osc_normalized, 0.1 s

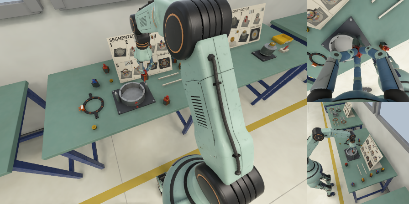R 587 52 196, 1 -1 -100, -89 -45 0, 8, tips 0 -9 145, 13 5 146, -13 6 147. Base. Camera 36 187 698, 53 -18 -83, -32 -95 0

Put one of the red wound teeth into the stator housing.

[0.029, 0.068, -0.049, 0.004, 0.009, 0.052, 1.00, 0.000, 0.000, 0.000, -0.002, 0.011, 0.001, 0.000, 0.000, 0.000, 0.000, 0.000, 0.000]
